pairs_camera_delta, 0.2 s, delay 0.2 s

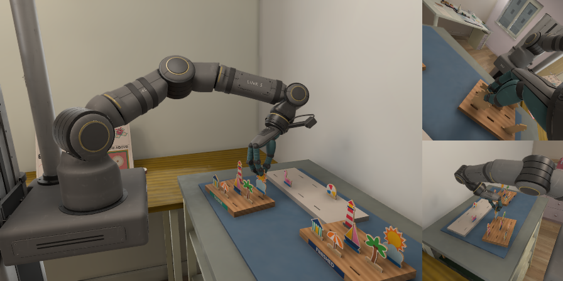R 128 77 787, 0 100 9, -91 4 -41, 0, tips 13 34 104, 18 45 105, 4 45 105. Base. Camera 396, -4 -96 -28

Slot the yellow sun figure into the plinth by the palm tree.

position x=+1 y=+3 z=+0 rotation rx=-0.1 ry=+0.3 rz=+0.1 thumb thumb_x=+1 thumb_y=+7 thumb_z=-2 index index_x=-1 index_y=-5 index_z=-2 middle middle_x=+0 middle_y=-3 middle_z=-1 | base forward=+0 left=+0 turn_left=+0.0
